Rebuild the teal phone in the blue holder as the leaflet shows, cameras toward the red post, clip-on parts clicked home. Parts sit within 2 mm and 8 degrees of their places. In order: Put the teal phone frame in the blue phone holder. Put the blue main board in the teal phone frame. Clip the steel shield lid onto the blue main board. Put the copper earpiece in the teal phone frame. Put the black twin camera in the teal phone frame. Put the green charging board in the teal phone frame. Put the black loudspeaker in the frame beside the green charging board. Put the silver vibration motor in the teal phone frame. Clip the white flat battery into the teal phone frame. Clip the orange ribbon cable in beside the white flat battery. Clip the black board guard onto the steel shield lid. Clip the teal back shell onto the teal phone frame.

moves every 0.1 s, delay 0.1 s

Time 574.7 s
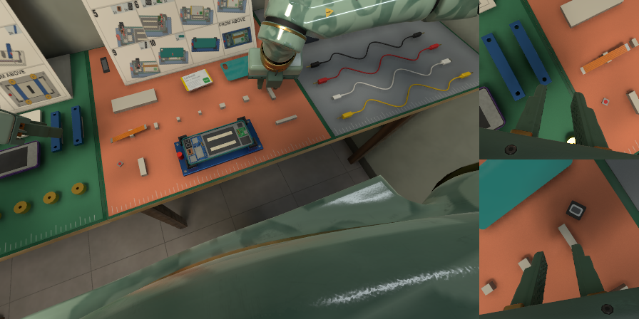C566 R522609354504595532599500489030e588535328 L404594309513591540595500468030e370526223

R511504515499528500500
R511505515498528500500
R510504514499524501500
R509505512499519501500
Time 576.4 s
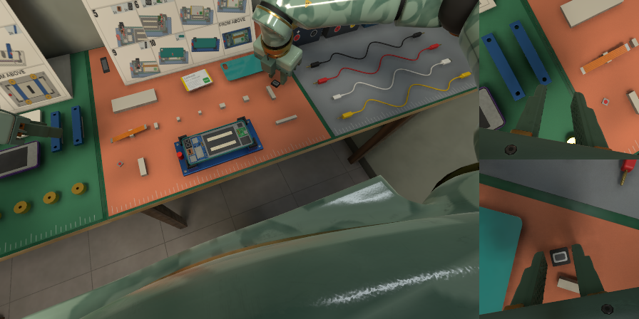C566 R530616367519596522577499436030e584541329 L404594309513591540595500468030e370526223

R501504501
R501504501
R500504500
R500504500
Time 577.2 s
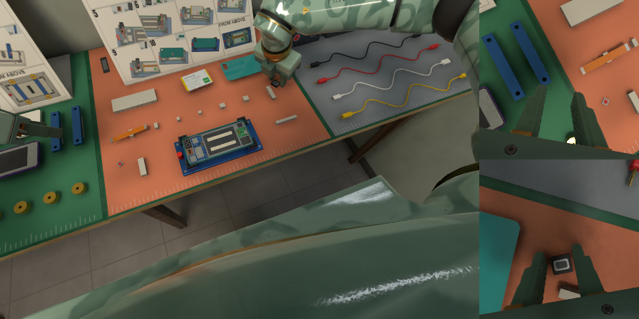C566 R530619368519596522577500436030e583543329 L404594309513591540595500468030e370526223

hold
hold
hold
hold
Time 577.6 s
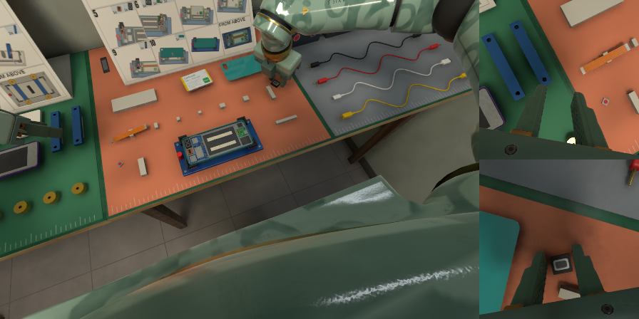C566 R530619368519596522577499436030e583543329 L404594309513591540595500468030e370526223

hold
R500499500
R500498500
hold
R500498499500500500488
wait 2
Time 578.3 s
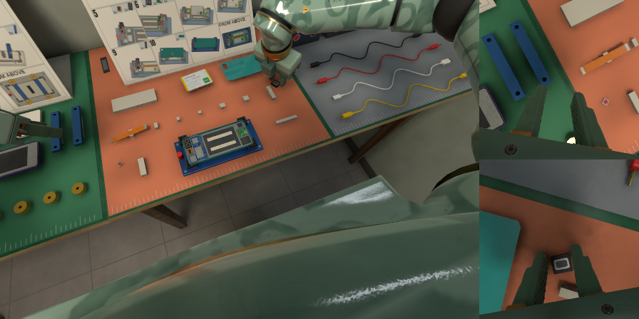C566 R530619367519596522577499436022e583542329 L404594309513591540595500468030e370526223

R501500500
hold
hold
hold
R500493499
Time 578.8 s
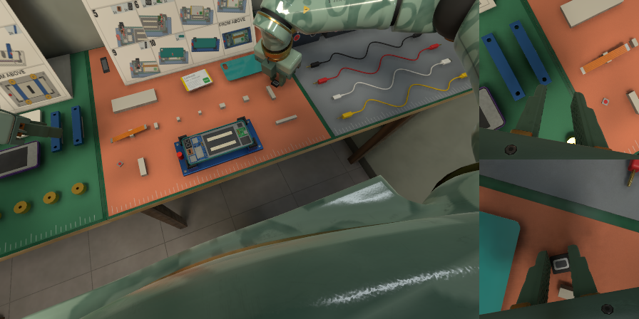C566 R530619368519596522577499436022e583542329 L404594309513591540595500468030e370526223

R500487499
R498484495500499500500
R495484489500496500500
R491485481500490500500
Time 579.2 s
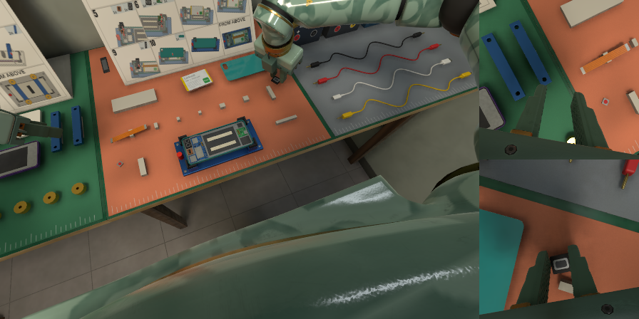C566 R530614366519596522578499437022e585539329 L404594309513591540595500468030e370526223

R488487475500485500500
R487490473500483500500
R486492473500483500500
R486493473499483500500
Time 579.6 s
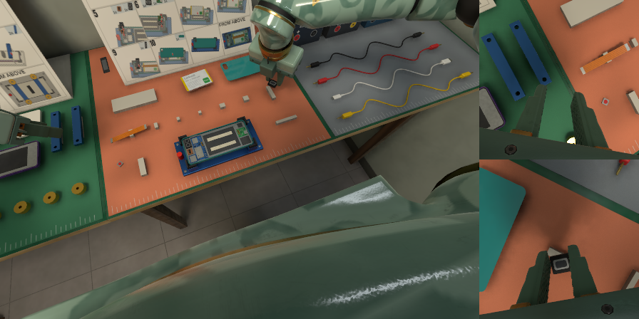C566 R524609356513596526590500456022e586536329 L404594309514591540595500468030e370526223

R487494473499483500500
R487495473500482500500
R487496473500482500500
R487497473499483500500
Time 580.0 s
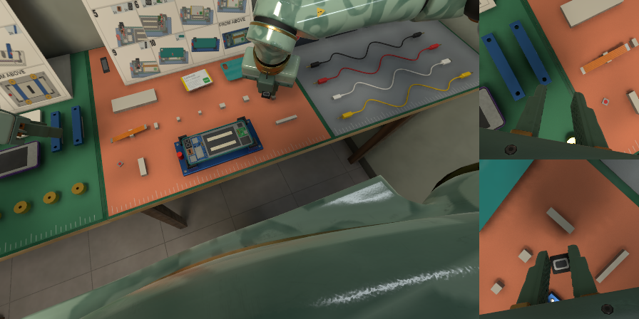C566 R519606344505596529598500482022e586535329 L404594309514591540595500468030e370526223

R486498473499483500500
R486498472500482500500
R486499472500482500500
R486500471500483500500
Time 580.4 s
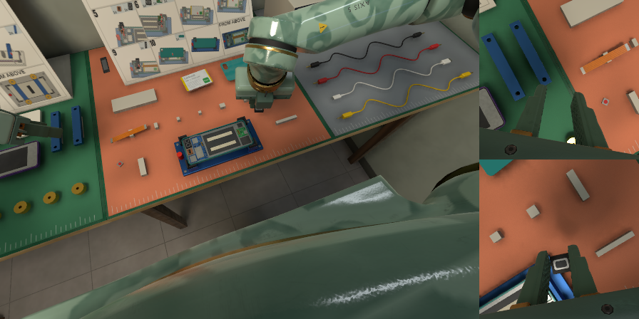C566 R513605332498596529600500509022e582535330 L404594309513591540595500468030e370526223

R486502470499483500500
R487505472499485500500e483500504
R489507476500488500500
R492508484500493500500
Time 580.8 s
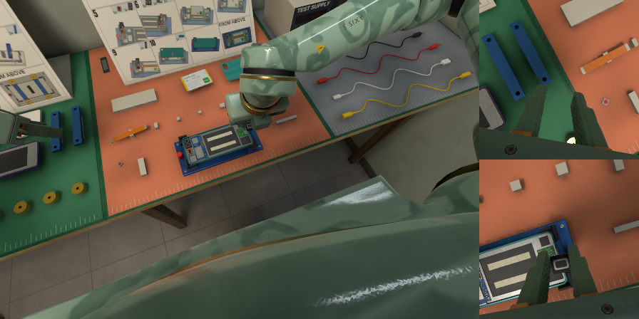C566 R507607319491596527595499532022e575535332 L404594309513591540595500468030e370526223

R496508491
R499505496
hold
hold
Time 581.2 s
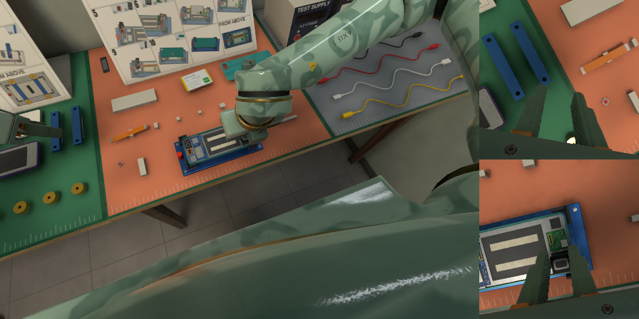C566 R505609316490596527593500536022e573536332 L404594309513591540595500468030e370526222

hold
R500501500
R500502500
R500504500
R501504500499499500500
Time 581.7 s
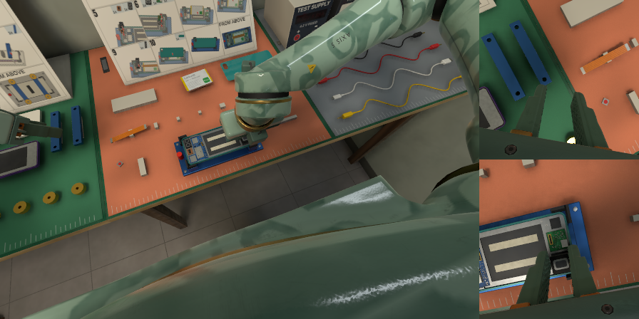C566 R505610316490596527593500536022e573537332 L404594309513591540595500468030e370526222

R501504500
R500504500
R500504500
R500499500
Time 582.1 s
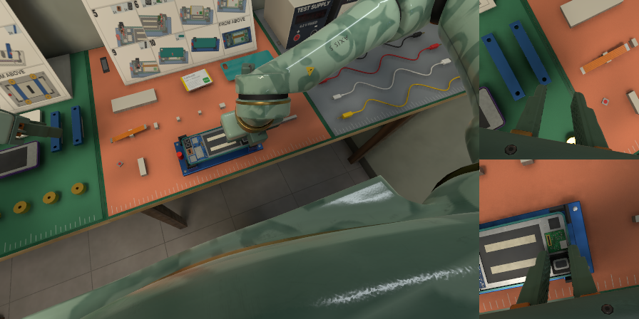C566 R505612316490596526593499536022e573538332 L404594309513591540595500468030e370526223

hold
hold
R500500499
hold
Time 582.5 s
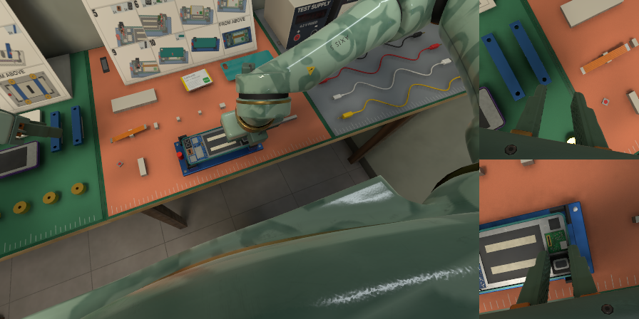C566 R505611316490596526593500536022e574538332 L404594309513591540595500468030e370526223

hold
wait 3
R500499499500500500510 L507501497500502500489
R500499499500500500504 L515504494500504500500
R500496500 L524512490500506500500
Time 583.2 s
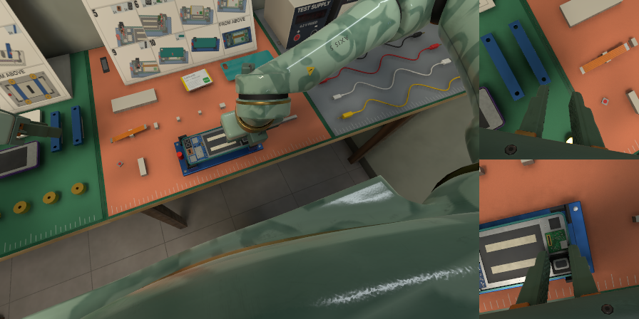C566 R505611316490596526593500536032e574538332 L406594308514591540594500466019e370527223

R501493501 L531520487500509500500
R504489506501498501500 L534525486500510500500
R508486513501495501500 L533528486500509500500
R513483522502490501500 L528526489500507500500
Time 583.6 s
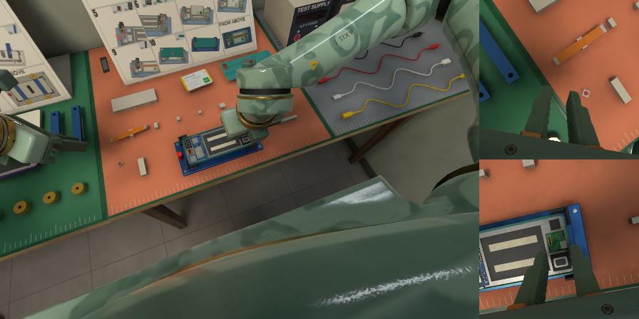C566 R507608318489596526592500539026e578535331 L420603303519591537589500455019e371531227

R516481530503485501500 L522521491500506499500
R518482533504482502500 L514515494
R518484533504482502500 L507510496500501500500
R518485533504482502500 L503505498
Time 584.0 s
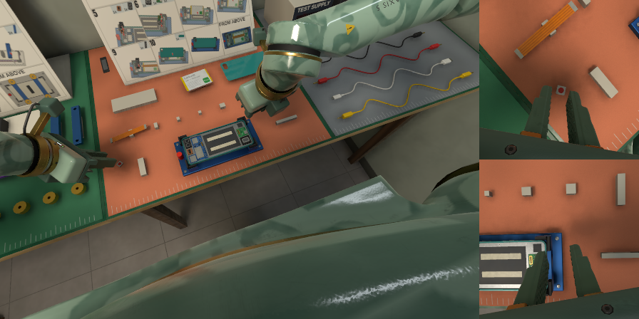C566 R513600331480594527581500559026e596530325 L428612300522591536586500448019e371534231

R518486533503482502500
R519487533503482503500
R519488533503482503500
R517490531503484503500
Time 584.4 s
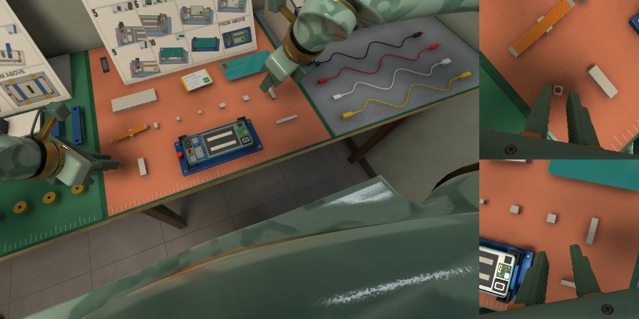C566 R521595346469592524562500578026e608529317 L428613300522591536586500448019e371535231

R514493527502488502500
R511498518501493501500
R507502511501496501500
hold
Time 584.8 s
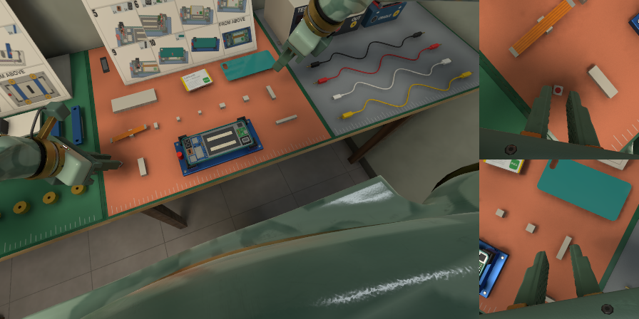C566 R526593356463591521549500587026e612529314 L428613300522591536586500448019e371535231

R501500501
hold
hold
L500501500
L501503502
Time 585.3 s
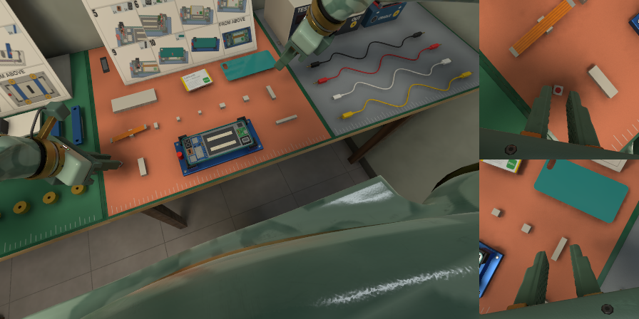C566 R527593357463590521548500588026e612529314 L428613300522591536586500448019e371535231

L502504503
L502504503e502499507
Re500496500 L501504502
L501503502
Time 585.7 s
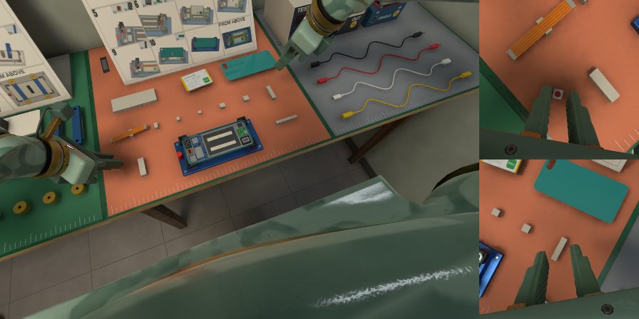C566 R527593357463590521548500587026e612529314 L429615301522591536586500448019e372535233

L502504502
L502504502
L501504501
L500504500
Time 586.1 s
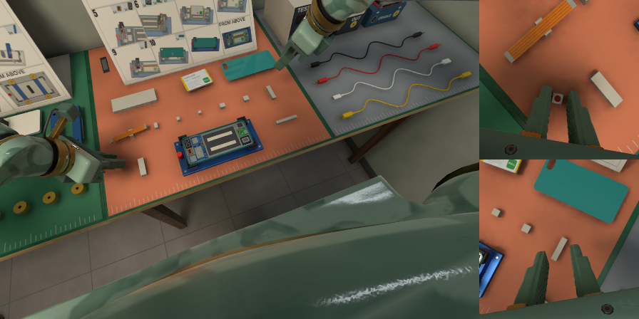C566 R527593357463590521548500587026e611528314 L429617302522591536586500448019e372536235

L500504499
L500504499
L500504500
L500500500
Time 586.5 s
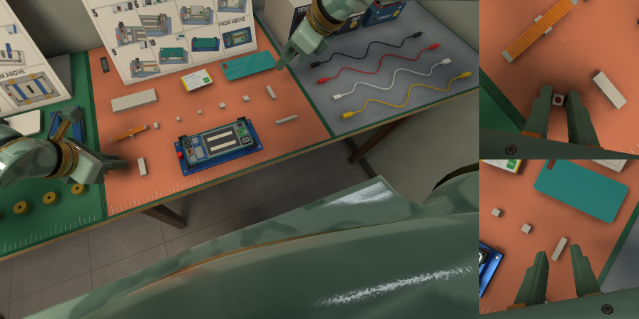C566 R527593357463590521548500587026e611528314 L429618302522591536586500448019e372537235

hold
hold
hold
hold
hold
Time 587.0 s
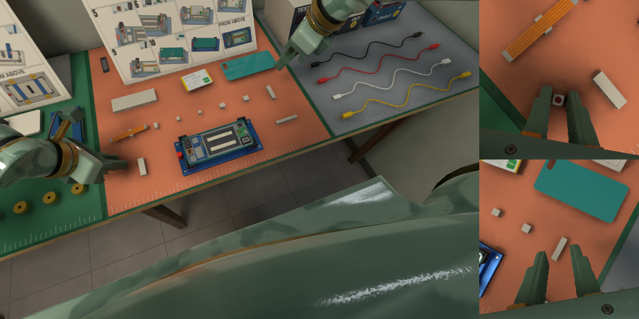C566 R527593357463590521548500587026e611528314 L429618302522591536586500448019e373537235

L500499500
hold
hold
L500499499500500500490
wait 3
L500499500500500500497
hold
hold
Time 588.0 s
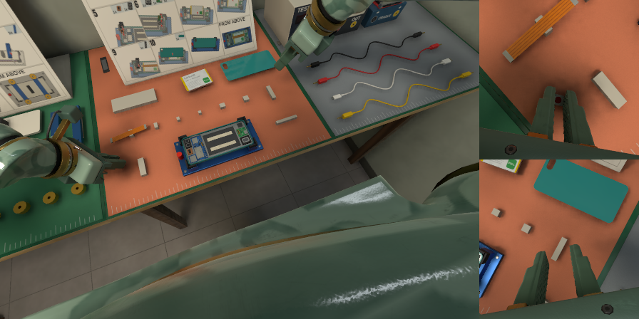C566 R527593357463590521548500587026e611528314 L429618302522591536586500448011e372537235

hold
R506495500 L500494500
R513491500 L501487500
R524490500 L505483501
R533492500 L511482503500502500500
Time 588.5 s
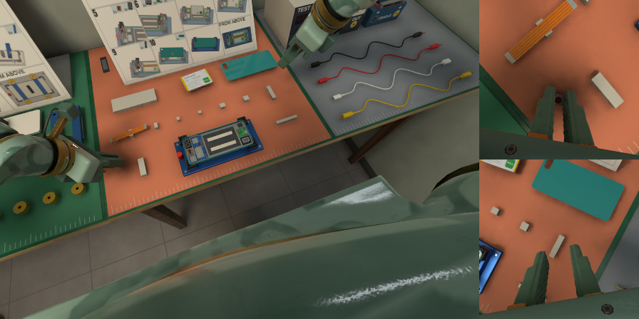C566 R531591357463590521548500588026e616528310 L430614302522591536586500448011e372535235

R533494500 L525482507500506500500
R527497500 L539482512500509500500
R518501500 L546485515500512500500e518490541
R510503500 L548489516500513500500
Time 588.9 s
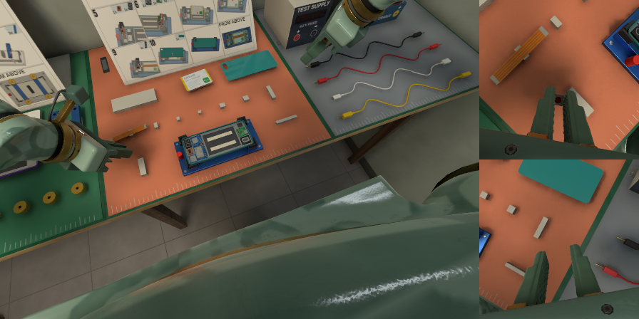C566 R544589357462590521548500588026e622530302 L442607306525591533580500440011e377531247

R505503500 L549492516500514500500
L549494515500514500500
L550496515500514499500
L550497515500514499500
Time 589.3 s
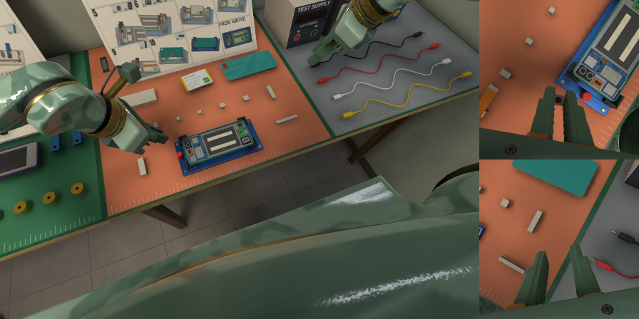C566 R545590357462590521548500588026e623530302 L464603314531591527565500424011e390530265

L549499515501513500500e537500533
L549500515501513500500
L549502516501513499500
L547505516500512499500
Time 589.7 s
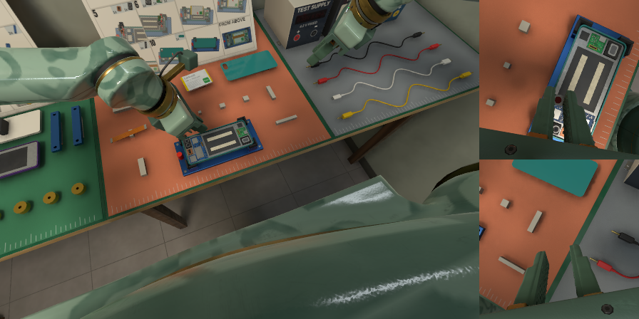C566 R545590357463590521548500587026e623530302 L486604321536591520549500413011e407532279

L540508513500510499500
L532508510501507499500
L520508507
L510508504501501500500
